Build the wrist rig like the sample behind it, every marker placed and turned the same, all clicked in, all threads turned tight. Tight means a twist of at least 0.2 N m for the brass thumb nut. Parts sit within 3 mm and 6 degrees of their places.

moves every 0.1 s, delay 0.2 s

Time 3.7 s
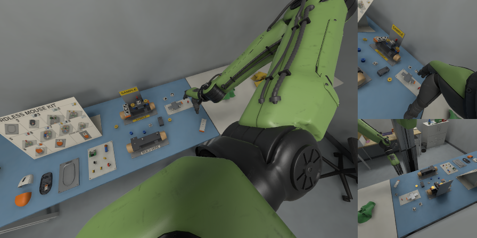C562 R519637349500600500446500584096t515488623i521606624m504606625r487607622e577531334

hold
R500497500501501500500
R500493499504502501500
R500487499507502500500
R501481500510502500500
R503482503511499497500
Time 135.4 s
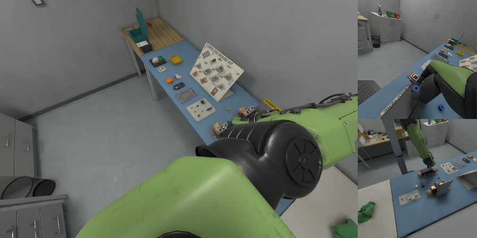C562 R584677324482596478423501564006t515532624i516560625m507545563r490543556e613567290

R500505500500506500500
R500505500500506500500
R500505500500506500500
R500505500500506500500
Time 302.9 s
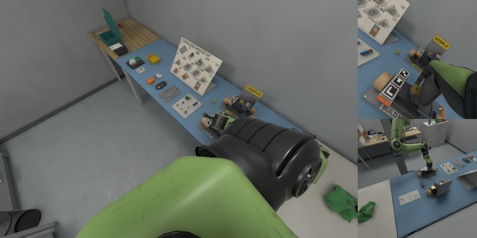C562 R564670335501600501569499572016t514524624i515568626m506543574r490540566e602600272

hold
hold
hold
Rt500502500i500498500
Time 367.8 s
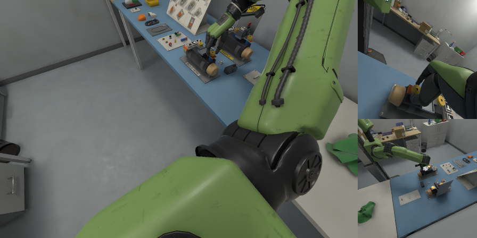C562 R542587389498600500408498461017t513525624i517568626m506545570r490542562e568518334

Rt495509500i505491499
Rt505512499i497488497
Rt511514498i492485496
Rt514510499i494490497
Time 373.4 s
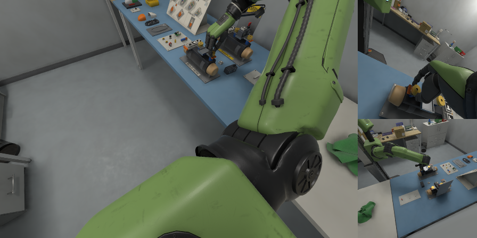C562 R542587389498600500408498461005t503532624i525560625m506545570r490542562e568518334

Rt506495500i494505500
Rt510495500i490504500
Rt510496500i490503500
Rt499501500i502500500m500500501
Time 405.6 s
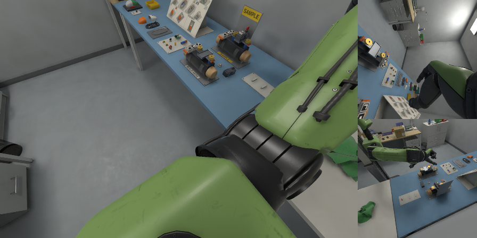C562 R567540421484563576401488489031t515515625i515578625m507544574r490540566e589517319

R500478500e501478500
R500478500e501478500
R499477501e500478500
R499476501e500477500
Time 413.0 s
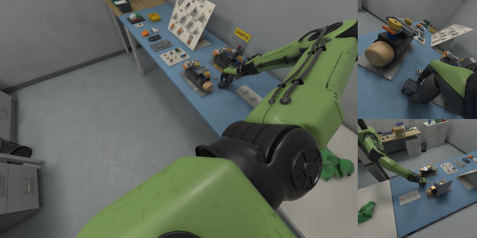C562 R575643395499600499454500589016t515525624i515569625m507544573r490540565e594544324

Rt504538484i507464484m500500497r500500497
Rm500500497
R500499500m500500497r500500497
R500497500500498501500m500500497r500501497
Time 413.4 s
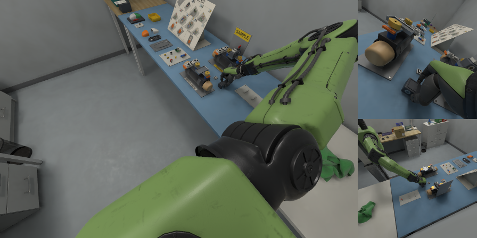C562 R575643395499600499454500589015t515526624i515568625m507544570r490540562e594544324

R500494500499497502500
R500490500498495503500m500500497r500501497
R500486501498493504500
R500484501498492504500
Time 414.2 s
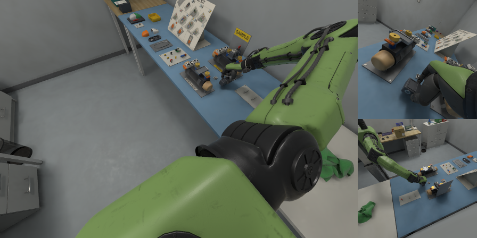C562 R576636395491599495442499582015t515526624i515568625m507545563r490542556e594544323

hold
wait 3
R500499500
R500495500e500495500
R500487500e500487500
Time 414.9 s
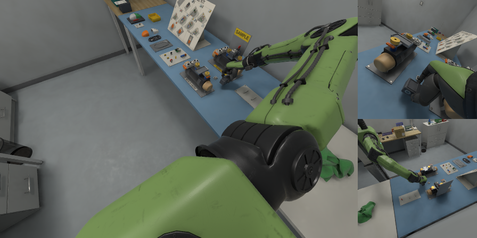C562 R575634395490599493440500580015t515526624i515568625m507545563r490542556e593543324

R500478499e500480500
R499473499e500476500
R499471499e499475500
R500474499e500476500
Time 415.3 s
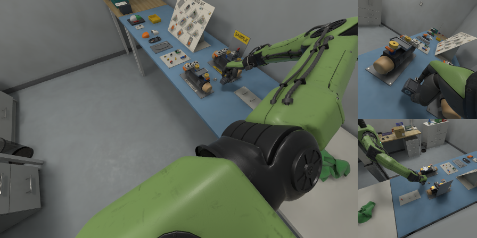C562 R576634396490599493440500580015t515526624i515568625m507545563r490542556e593543324

R500479499e500478500
R500487498e501484499
hold
hold
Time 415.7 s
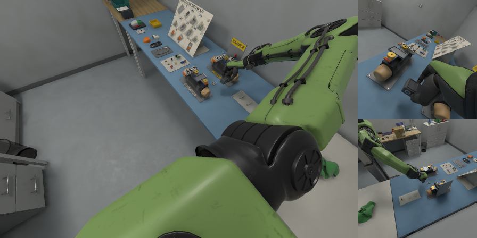C562 R576634396490599493440500580015t515526624i515568625m507545563r490542556e593543324

hold
hold
hold
R493496502
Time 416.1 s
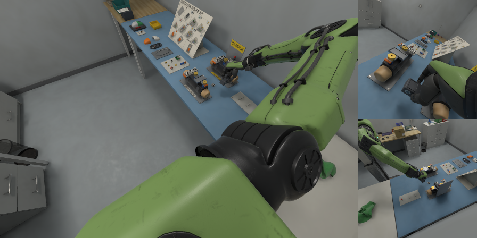C562 R576635395490599493440500580015t515526624i515568625m507545563r490542556e594543323

R485492504500499501500
R477487506500497502500
R470483506501496503500
R464479506501496504500
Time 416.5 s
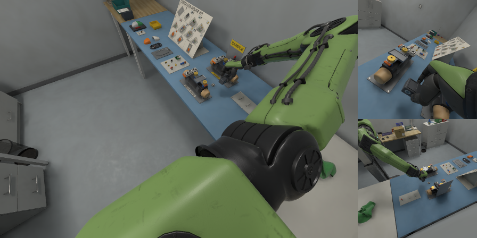C562 R572632396490599493439499579015t515526624i515568625m507545563r490542556e592541325

R460476506501496504500
R458474504500495504500
R457475502500495503500
R456478500501497503500
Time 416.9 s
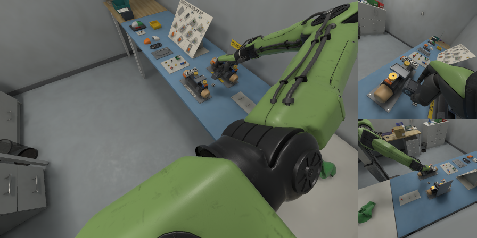C562 R559625399486599493435496576015t515526624i515568625m507545563r490542556e589537327

R458484498502500502500
R470498497503504500500
R483510497503508497500
R493517497503509496500
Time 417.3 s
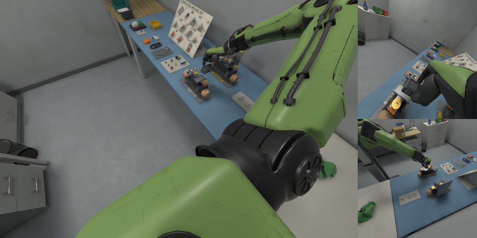C562 R539615399483598494433492574015t515526624i515568625m507545563r490542556e583528329

R498516498502508497500
R500513499501507497500
R499510500500505497500
R499507500500503497500
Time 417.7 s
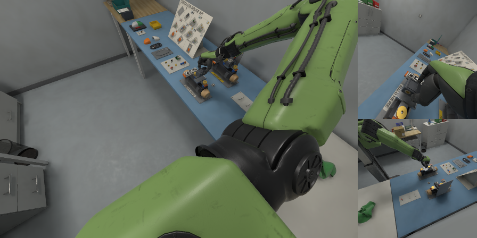C562 R536622398487599499441493580015t515526624i515568625m507545563r490542556e582529330

R499506500500502498500
R500503500
hold
hold
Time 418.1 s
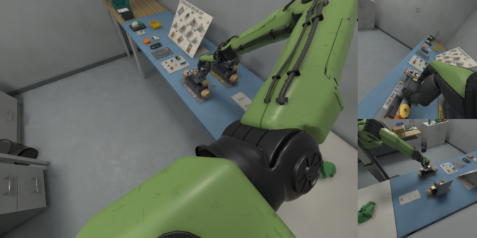C562 R536625398491600500445495583015t515526624i515568625m507545563r490542556e579528332

hold
hold
R499503500500501499500
R498506500500501497500
R498507500500501497500
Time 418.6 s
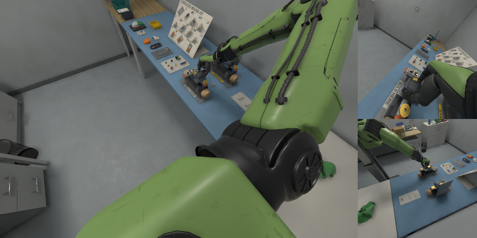C562 R536625398491600500446495584015t515526624i515568625m507545563r490542556e579529332

R498505501500500497500
R498503500500500498500
R499502500500501498500
hold
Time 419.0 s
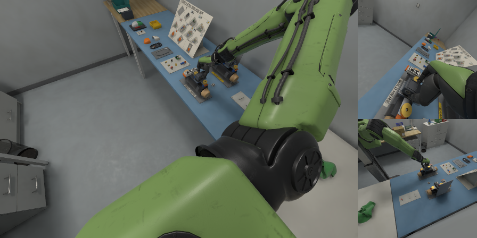C562 R536628398495600500446498584015t515526624i515568625m507545563r490542556e576528334

hold
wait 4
R499500499
R499501499499500499500
R499503500499500498500
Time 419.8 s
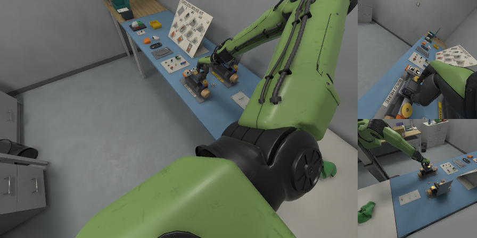C562 R536628398496600500447498585015t515526624i515568625m507545563r490542556e574528334

R500504500
R499504500500501498500
hold
hold
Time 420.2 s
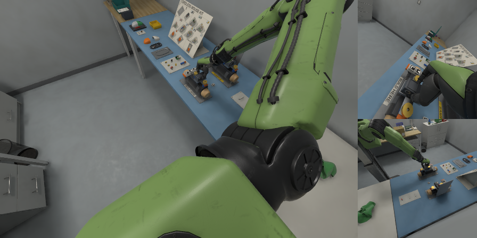C562 R536630398498600499447500585015t515526624i515568625m507545563r490542556e573528335

hold
R500500500
hold
hold
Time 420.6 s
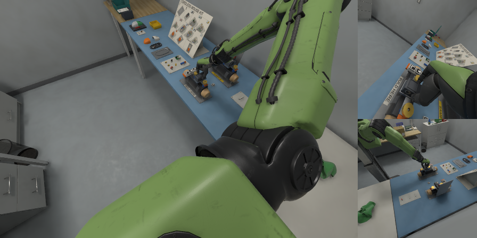C562 R535630398499600499447500585015t514526624i515568625m507545563r490542556e572528336

hold
R500501500
R500502500
R500504500
R500505499
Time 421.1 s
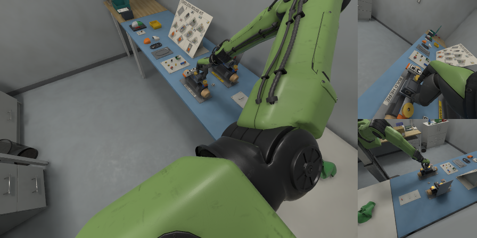C562 R536630399499600499447500585015t514526624i515568625m507545563r490542556e572528336

R500506499
R500507499
R500508499
hold
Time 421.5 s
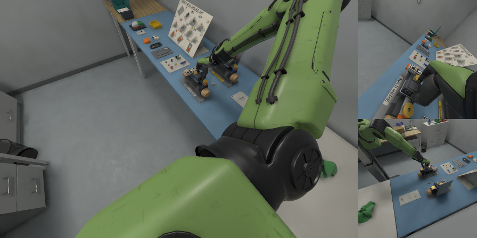C561 R535629400499600500447499585015t514526624i515568625m507545563r490542556e572527337

hold
hold
Rt506542481i508461481r500501500
Rt506545478i508459478
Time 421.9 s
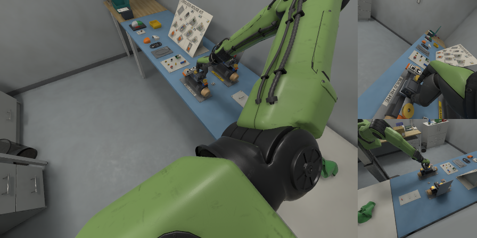C561 R535628400499600500448499585015t514526624i515567624m507545563r490543556e571527337

Rt507545478i509458478
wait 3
R501508498
R501509498
R501510499
R501511499
hold
hold
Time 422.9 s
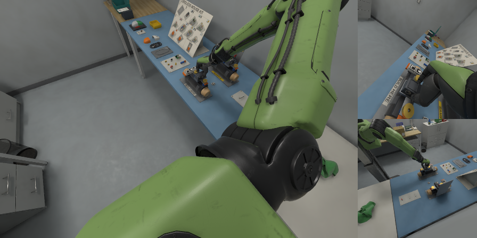C561 R535628401499600500447499585016t514525624i515567624m507545563r490543556e571527338

hold
R501510498
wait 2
R501507498499499501500
R501505498499498502500t505536486i506467486
R501505498t501513497i502488497
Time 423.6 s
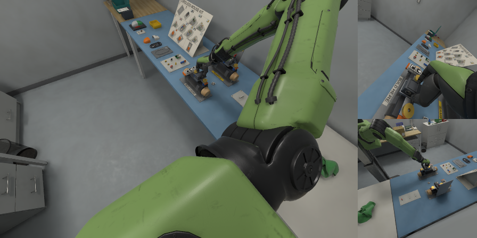C561 R535628401499600500448499585016t514525624i515567624m507545563r490543556e571527338

Rt500499500i500501500
Rt500498500i500502500
Rt500498500i500503500
Rt500497500i500503500
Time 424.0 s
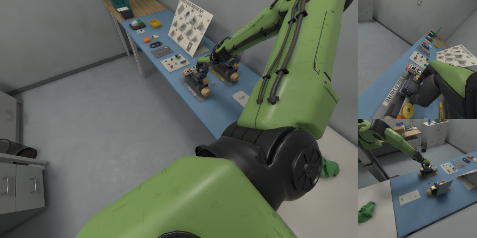C561 R535628399498600500446499584019t514523624i515568624m507545563r490543556e573527336

Rt500492500i500509501m500499505r500498504
Rt500491500m500499506r500499505
Ri500504501m499500506r500499505
Rt500489501i500505501m499500506r500499505
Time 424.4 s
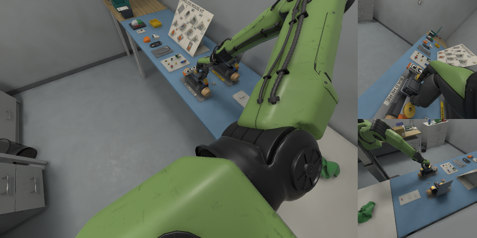C562 R536629399498600499446499584022t515522624i515573625m507545564r490543557e573528335

Rt500488501m500500505r500499505
Ri500507500m500499503r500499504
Rt500486501m500500502
Rt500485501i499508500
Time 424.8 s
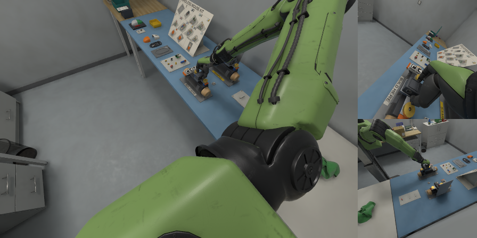C562 R536629398498600500446499584021t515522623i515573625m506544572r490541564e573528335

Rt500484501i499509500
Rt500483501i499510501
Ri499511501
Rt500482501i499512501
Rt500480501i499513501
Rt500479501
Rt500478500i499514500
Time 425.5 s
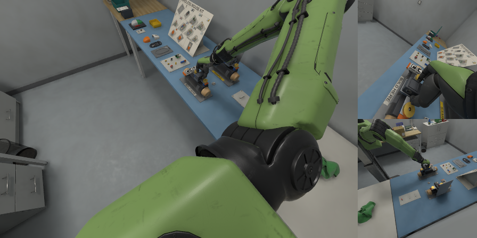C562 R536629399498600499446499584021t515522624i515573625m506544574r490540566e573528335

Rt500477500i499515500
Rt500477500i499516500
Rt500476500i499517500
Rt500475500i499518500
Rt500474499i499519499
Rt499473499i498520500
Rt499472499i498521500
R500499497t499472499i498522500
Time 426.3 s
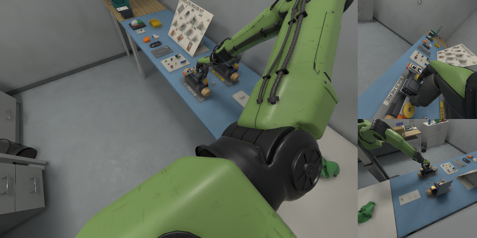C562 R536629399498600499446500584022t515521624i516572625m506544574r490540566e572527335

R501495498500498502500t500471498i498523499
R502488499501496504500t500470498i498524499
R503477502501495508500t499469498i498524499
R507468505501496510500t499481499i499508500
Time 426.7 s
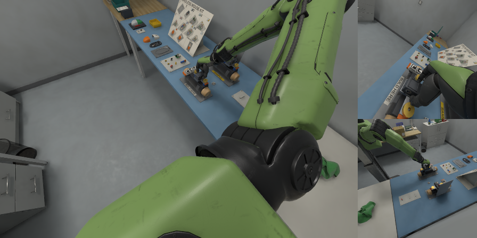C562 R536628398497600498445500583022t516521624i515573625m506544574r490540566e573527334

R513469513502503512500t499507500i501491500
R517472520502510513500t500515501i501487500
R519476522502514513500t500514500i501488500
R520478520502515513500t500512500i500495500
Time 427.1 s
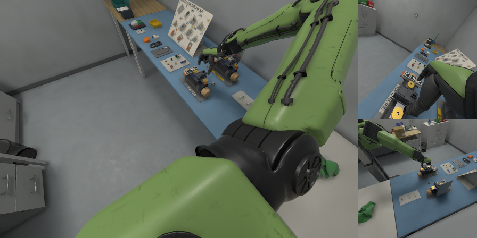C562 R539617403482598501445489583046t515502624i514584625m506544574r490540566e582528330

R520480517502515513500t500511500i500495500
R520483516502515513500t500503500i500495500
R521486516502515513500t501516498i502480496m500500498r500500498
R522490514502515512500t500503500i500498500m500499500r500499500
